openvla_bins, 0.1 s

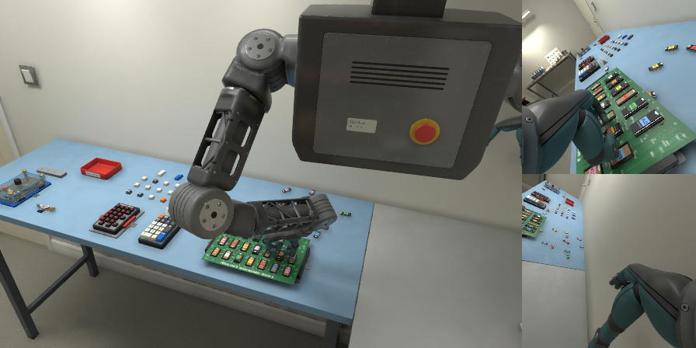R 687 -57 1066, -1 85 53, -60 -42 68, 96, tips 15 -12 123, 21 106 124, 4 106 125, -13 107 122. L 55 235 1103, -1 86 52, 93 20 -31, 10, tips 17 -29 106, 17 -65 108, 7 -44 74, -10 -40 66. Base. Camera 803, 1 -85 -52

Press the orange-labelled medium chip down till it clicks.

128 128 128 128 128 128 255 128 128 128 128 128 128 128 128 128 128 128 128 128 128 128 128 128 128 7 128 128 128 128 128 128 128 128 128 128 128 128 128 128 128
